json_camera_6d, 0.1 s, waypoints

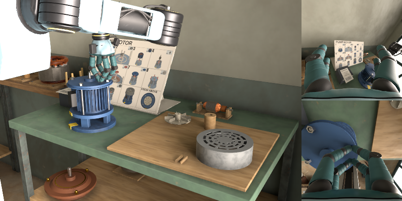R -165 -82 1140, 2 94 33, 83 17 -53, 0, tips 19 -7 130, 19 7 131, -19 5 130, -19 -4 130. L -515 -355 1290, 93 -5 35, 35 -2 -94, 112, tips 19 66 131, 19 -66 131, -19 -66 131, -19 66 131. Base. Camera 472, -1 -95 -32
{"right": {"position": [-0.165, -0.082, 1.140], "rotation": [0.557, -0.284, 0.781, 0.830, 0.168, -0.531], "gripper": 0.000, "thumb": [0.019, -0.007, 0.130], "index": [0.019, 0.007, 0.131], "middle": [-0.019, 0.005, 0.130], "ring": [-0.019, -0.004, 0.130]}, "left": {"position": [-0.515, -0.355, 1.290], "rotation": [-0.059, -0.998, 0.001, 0.352, -0.022, -0.936], "gripper": 0.112, "thumb": [0.019, 0.066, 0.131], "index": [0.019, -0.066, 0.131], "middle": [-0.019, -0.066, 0.131], "ring": [-0.019, 0.066, 0.131]}, "base": [0.000, 0.000, 0.000]}

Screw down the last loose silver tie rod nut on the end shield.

{"right": {"position": [-0.174, -0.079, 1.151], "rotation": [0.977, -0.081, 0.197, 0.212, 0.303, -0.929], "gripper": 0.000, "thumb": [0.018, 0.018, 0.115], "index": [0.019, -0.028, 0.104], "middle": [-0.019, -0.027, 0.105], "ring": [-0.019, 0.028, 0.104]}, "left": {"position": [-0.514, -0.356, 1.290], "rotation": [-0.059, -0.998, 0.000, 0.352, -0.021, -0.936], "gripper": 0.112, "thumb": [0.019, 0.066, 0.131], "index": [0.019, -0.066, 0.131], "middle": [-0.019, -0.066, 0.131], "ring": [-0.019, 0.066, 0.131]}, "base": [0.000, 0.000, 0.000]}
